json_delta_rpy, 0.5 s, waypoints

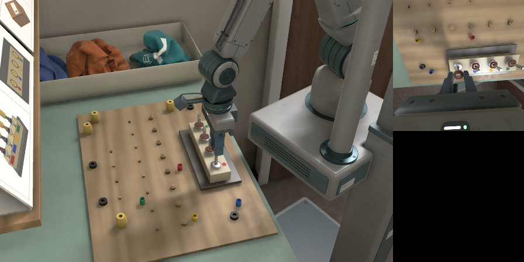R 123 363 116, -1 -1 -100, 93 -36 0, 25. Base. Camera -544 916 867, 63 -46 -63, -59 -81 0

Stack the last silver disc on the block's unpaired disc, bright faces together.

{"arm": {"position": {"x": -1.3, "y": 1.2, "z": -11.5}, "grip": 0.18}, "base": {"forward": 0.1, "left": 0.0, "turn_left": 0.0}}
